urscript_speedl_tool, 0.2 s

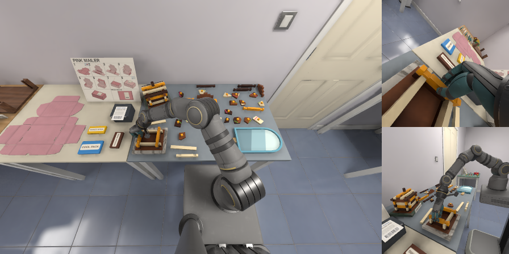R -309 674 356, -1 100 1, -100 -1 1, 10, tips 13 27 104, 18 49 106, 4 50 105. Base. Head 0 58. Camera 744, 0 85 53, 100 0 0

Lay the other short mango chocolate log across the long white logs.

speedl(in_tool([0.000, 0.000, 0.000, 0.00, 0.00, 0.00]), a=5)
rq_move(216)
set_thumb([-0.008, -0.049, 0.011])
set_index([0.003, 0.042, 0.013])
set_middle([0.000, 0.021, 0.005])
set_base([0.000, 0.000, 0.00])
set_head([0.00, 0.00])
